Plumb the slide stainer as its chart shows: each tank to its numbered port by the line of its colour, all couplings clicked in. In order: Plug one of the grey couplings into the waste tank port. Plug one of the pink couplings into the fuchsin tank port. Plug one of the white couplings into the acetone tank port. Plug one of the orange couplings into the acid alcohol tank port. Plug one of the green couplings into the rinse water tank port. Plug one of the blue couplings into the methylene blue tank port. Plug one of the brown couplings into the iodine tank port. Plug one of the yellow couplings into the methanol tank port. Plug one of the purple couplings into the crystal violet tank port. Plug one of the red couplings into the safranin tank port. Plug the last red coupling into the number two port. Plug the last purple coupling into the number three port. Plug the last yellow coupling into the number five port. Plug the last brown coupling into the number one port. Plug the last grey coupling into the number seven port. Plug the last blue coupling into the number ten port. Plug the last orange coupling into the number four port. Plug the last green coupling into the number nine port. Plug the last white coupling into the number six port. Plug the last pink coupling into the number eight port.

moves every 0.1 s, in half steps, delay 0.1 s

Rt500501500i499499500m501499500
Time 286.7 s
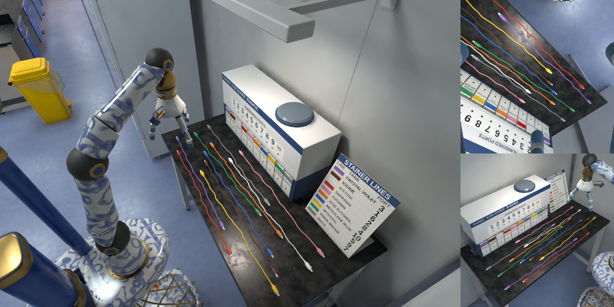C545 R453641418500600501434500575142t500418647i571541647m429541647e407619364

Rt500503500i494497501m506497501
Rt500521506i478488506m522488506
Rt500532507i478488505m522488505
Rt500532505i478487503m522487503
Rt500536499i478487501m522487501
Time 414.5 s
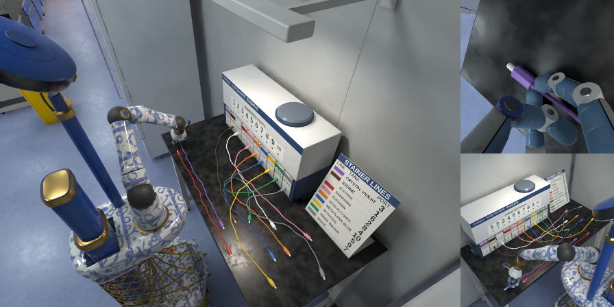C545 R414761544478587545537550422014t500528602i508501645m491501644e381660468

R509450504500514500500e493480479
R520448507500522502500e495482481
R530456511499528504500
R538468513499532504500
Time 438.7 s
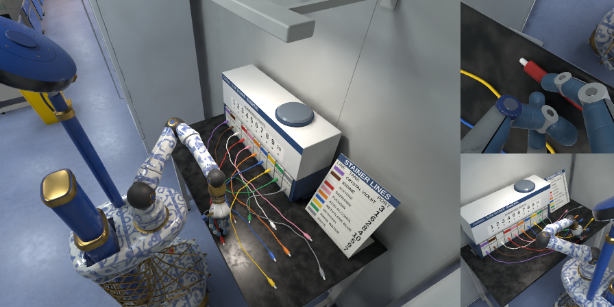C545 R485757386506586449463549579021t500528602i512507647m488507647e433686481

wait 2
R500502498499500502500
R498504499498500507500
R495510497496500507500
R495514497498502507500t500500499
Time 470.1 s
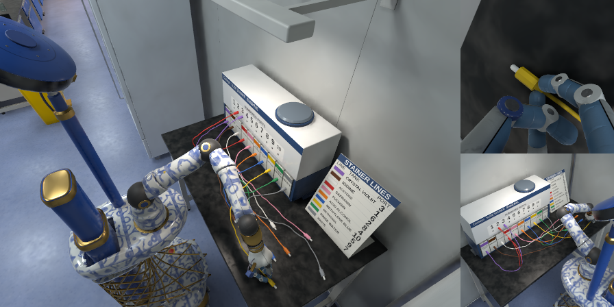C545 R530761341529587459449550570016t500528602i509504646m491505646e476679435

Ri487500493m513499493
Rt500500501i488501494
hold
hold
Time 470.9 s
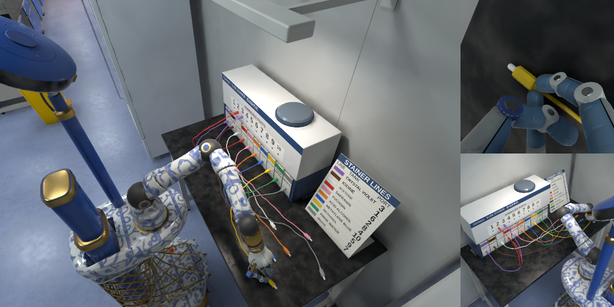C545 R530761341529587460449550570015t500528602i509502645m492502644e476679435

R496450524500488500500
R492444541500484500500
R489444563500482500500
R488450582500480500500
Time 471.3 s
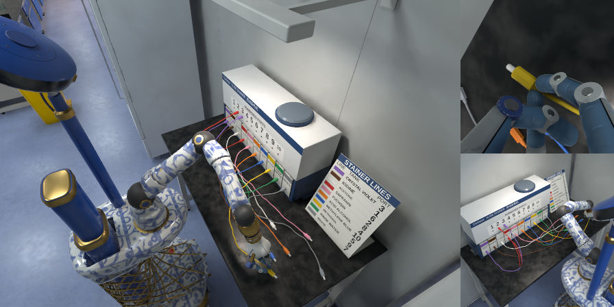C545 R529749348534586462442550564015t500528602i509502645m492502644e470672438

R486458592500478502500
R485466597500476502500e435466552
R483472597500476500500e432472550
R484476599502478500500
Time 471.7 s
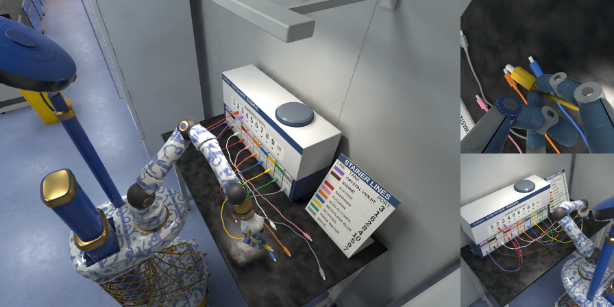C545 R526740368540586468432551553015t500528602i509502645m492502644e456662449

R484476601502478501500
R484476599500478502500
R484476599500478502500
R484476601500476502500
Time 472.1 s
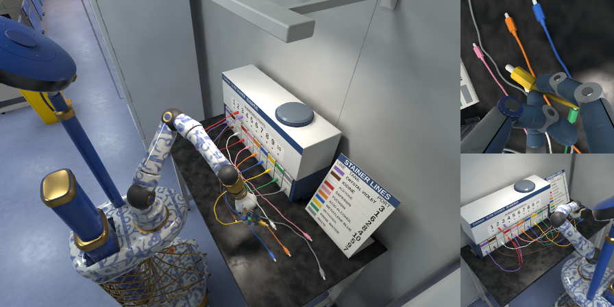C545 R522735391545586476424551541015t500528602i509502645m492502644e440657459

R486476600500476500500
R486474599500478500500
R484474599500478500500e435506527
R484476601502476500500e438508524
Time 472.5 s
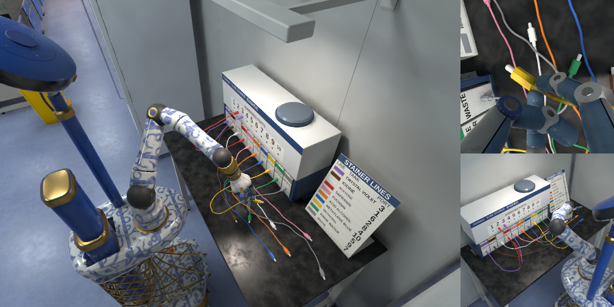C545 R519729413548586484418551527015t500528602i509502645m492502644e424656465

R486476600502476501500e442506517
R486474599500478502500e447504511
R486474599500478500500
R486476599500476500500
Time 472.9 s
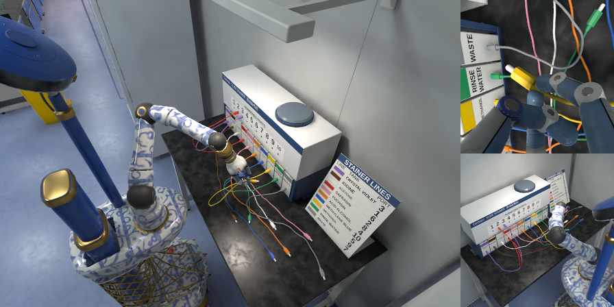C545 R515724435550586492415551513015t500528602i509502645m492502644e410657470

R486476599502476500500
R486474599502478500500
R486474599500478500500
R486476599500476502500
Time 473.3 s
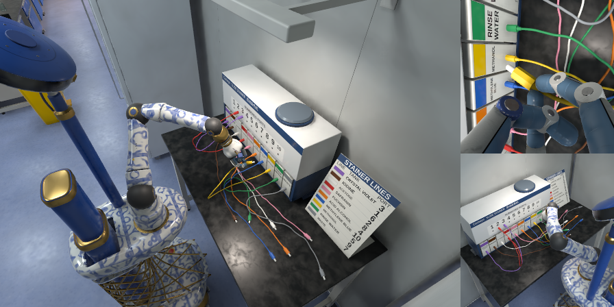C545 R511718457551586501414551498015t500528602i509502645m492502644e400659471

R486476599502476501500
R486474599502476500500
R486476599502476500500
R490480598502476500500
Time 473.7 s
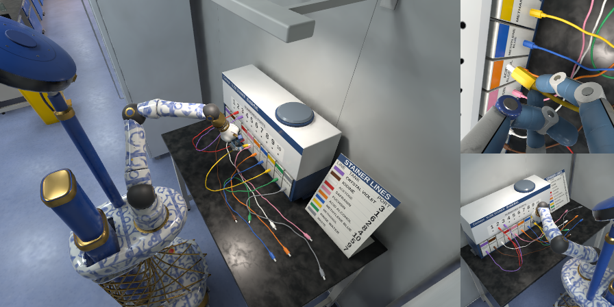C545 R508713480550586510416551482015t500528602i509502645m492502644e396660471

R496484592502478500500
R501490584502480500500
R508496570502482500500
R516504556502484500500
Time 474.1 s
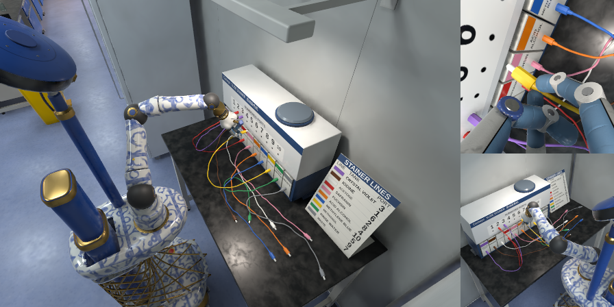C545 R507710500548586517419551469015t500528602i509502645m492502644e397661472

R520510538502488500500
R518512522502492500500
R511506510502494500500
hold
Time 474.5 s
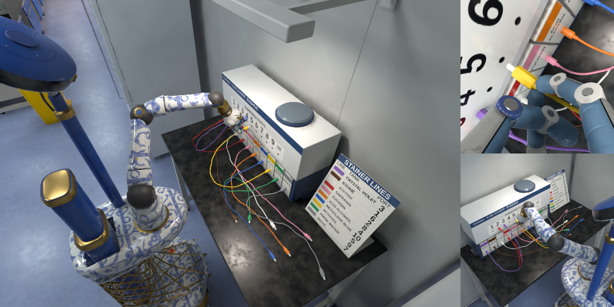C545 R510712508546586521422551463014t500528602i508502645m492503644e402662474

R501500498
hold
hold
hold
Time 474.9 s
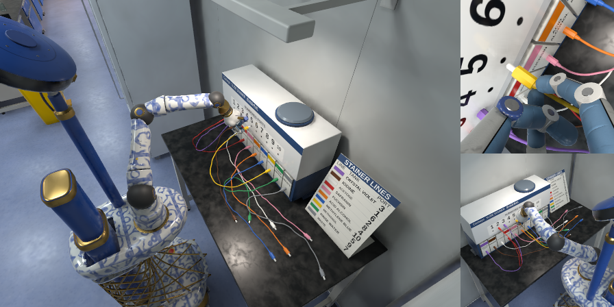C545 R511712508546586522423551463014t500528602i508502645m492503644e403662474

R502498500499500502500
R502498501497500505500
R502498501498500507500
R502498501498500507500
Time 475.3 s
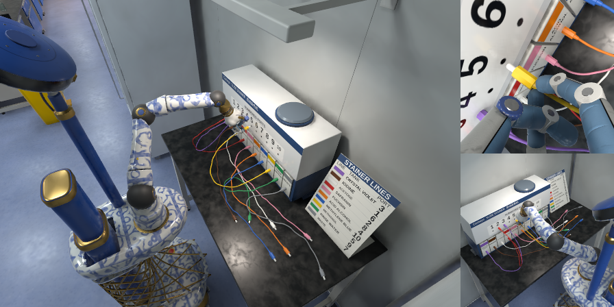C545 R511712508544587521421549462014t500528602i508502645m492503644e404662474

R502498500497500505500
R502500500497500505500
hold
hold
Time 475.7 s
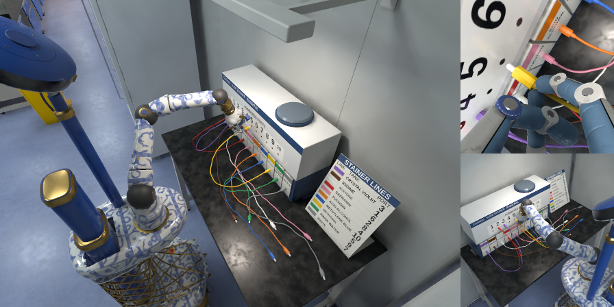C545 R511712508540590519419545461014t500528602i508502645m492503644e407663474

hold
R500498500
hold
R502498501500498500500
R505498505
R505498505
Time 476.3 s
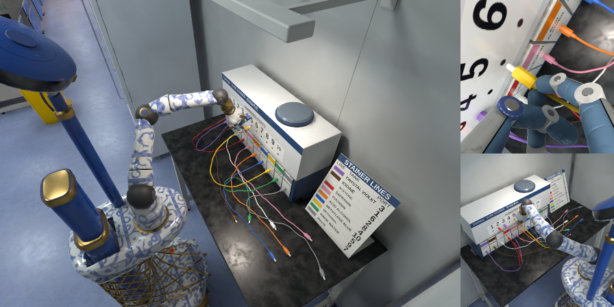C545 R512712508540590519420544461014t500528602i508502645m492503644e408662474

R505498503
R507498502
R507500502
R507498502
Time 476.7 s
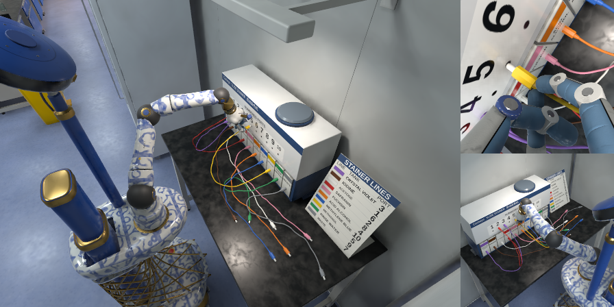C545 R513712509540590519420544460014t500528602i508502645m492503644e410663474

R507494504t500500501
R512494505t500500499
R514496507i489497494m511496493
Rm511494493
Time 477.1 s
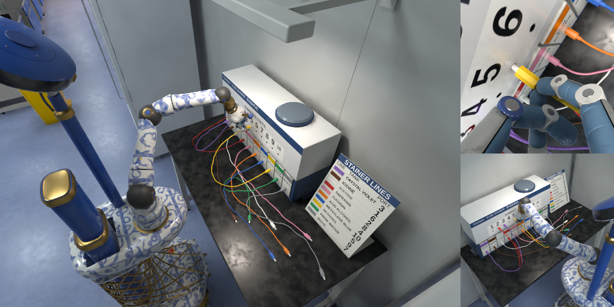C545 R514711510540590519420544460014t500528602i507505645m494505644e412663475

hold
Rt500500501i489494494
hold
R507502502
R509500504
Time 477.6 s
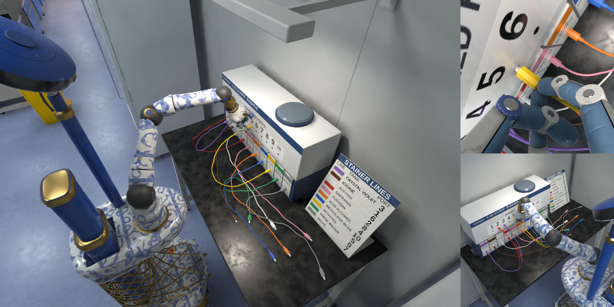C545 R515711510540590519419544460015t500528602i507505645m493506644e412664475

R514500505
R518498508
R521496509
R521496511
